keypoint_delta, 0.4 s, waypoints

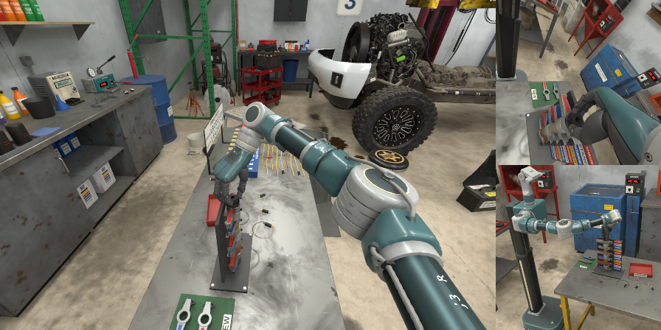R -41 402 455, -1 100 0, -77 -1 -63, 20, tips 16 29 124, 24 62 125, 6 65 126, -10 43 56, -22 42 51. Base. Camera 1509, 0 55 84, 100 0 0

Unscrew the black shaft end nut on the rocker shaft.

R499500502488500493516500507t496513496i498493498m500490496r500500500l500500500 B500500500
